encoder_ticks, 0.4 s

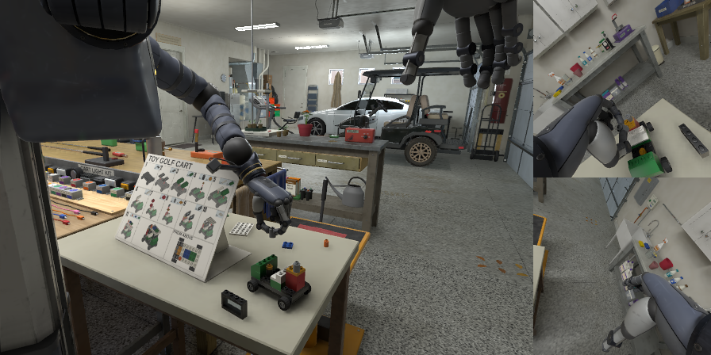R joints -2 116 12 130 87 -54 53, 442 -315 485, 0 0 -100, 100 0 0, 96, tips 15 -12 123, 21 106 124, 4 106 125, -13 107 122, -28 104 102. L joints 65 38 -113 117 13 -30 59, 363 -2 153, 2 -18 -98, -48 86 -16, 4, tips 18 -33 106, 20 -59 109, 7 -45 63, -10 -43 56, -22 -42 51. Torso joints 926. Base. Camera 83 -595 458, 39 89 -25, 92 -40 1
2023,3369,2185,3531,3033,1428,2653,96,15,-12,123,21,106,124,4,106,125,-13,107,122,-28,104,102,2788,2477,761,3381,2198,1704,2718,4,18,-33,106,20,-59,109,7,-45,63,-10,-43,56,-22,-42,51,926,0,0,2048

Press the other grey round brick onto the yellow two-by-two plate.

2022,3373,2188,3535,3034,1428,2658,96,15,-12,123,21,106,124,4,106,125,-13,107,122,-28,104,102,2931,2272,625,3164,2471,1840,2654,0,19,-41,102,21,-48,103,7,-44,63,-10,-43,56,-21,-41,51,926,0,0,2048
